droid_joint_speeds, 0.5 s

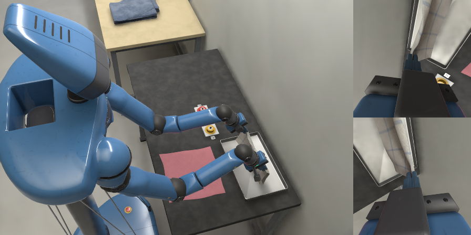R joints -7 32 83 -4 -79 -83, 737 -149 183, 60 0 -80, 80 0 60, 3. L joints -15 34 79 -10 -78 -75, 736 73 183, 60 0 -80, -80 0 -60, 2. Torso joints 732. Base. Camera 124 -770 1508, 18 59 -78, 96 -27 2

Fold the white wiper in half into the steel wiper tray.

[0.01, 0.22, -0.73, -0.03, 0.70, 0.04, 1.00, 0.05, 0.24, -0.77, -0.06, 0.71, 0.07, 0.99, 0.000, 0.000, 0.000, 0.000]
